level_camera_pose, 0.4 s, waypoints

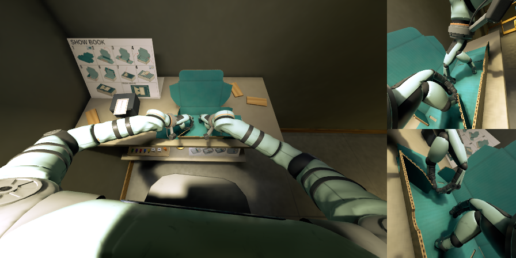R 53 589 334, 0 100 1, -50 -1 87, 60, tips 13 3 105, 18 75 105, 4 76 105. L -26 566 315, 30 95 -6, -66 17 -73, 3, tips 14 -36 99, 17 -48 102, 3 -57 104. Base. Head 6 56. Camera 604, -1 88 48, 100 1 0
R513647333500600501450499587060t500500500i500500500m500500500 L494641329530595494434517427003t500500500i500500500m500500500 B500500500 E500500

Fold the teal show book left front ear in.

R513650333500600500450500587059t501504501m501506501 L496642324531595494434516427009t499516506i500493504m500501502
